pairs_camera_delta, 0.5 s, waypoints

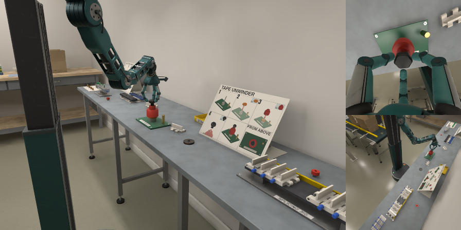R -127 -97 1534, 0 96 29, -21 28 -94, 46, tips 0 -32 152, 27 15 152, -28 16 152. Base. Camera 517, 0 -95 -30

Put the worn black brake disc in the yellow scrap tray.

position x=+40 y=-21 z=-69 rotation rx=+0.1 ry=+0.2 rz=+0.0 grip=+28 thumb thumb_x=+0 thumb_y=-14 thumb_z=+0 index index_x=+13 index_y=+8 index_z=+0 middle middle_x=-11 middle_y=+7 middle_z=+0 | base forward=+0 left=+0 turn_left=+0.0
